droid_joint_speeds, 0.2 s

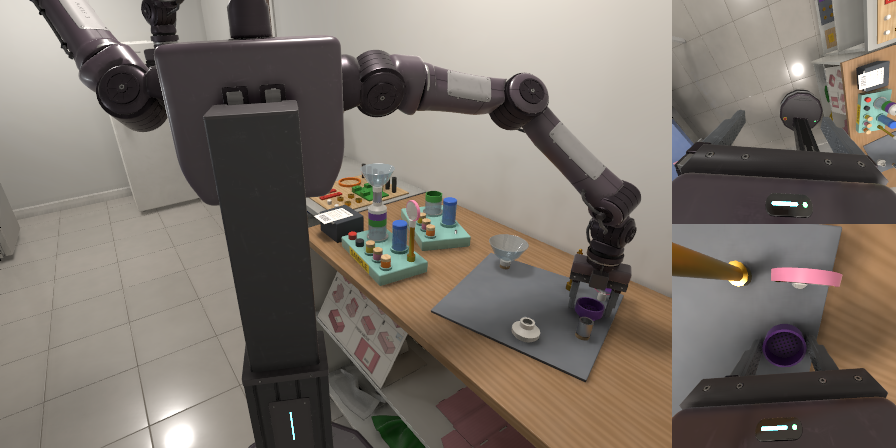R joints 20 82 -147 52 40 24 156, -29 -724 31, 0 1 -100, -63 -77 0, 64. L joints -30 146 44 94 -84 46 133, 483 251 507, 0 0 -100, 0 -100 0, 110. Torso joints 897. Base. Camera -730 -56 662, 89 -9 -44, -12 -99 -5

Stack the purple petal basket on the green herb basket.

[0.01, 0.01, -0.01, 0.03, -0.01, -0.03, -0.02, 0.71, 0.00, 0.00, 0.00, 0.00, 0.00, 0.00, 0.00, 0.00, 0.000, 0.000, 0.000, 0.00]
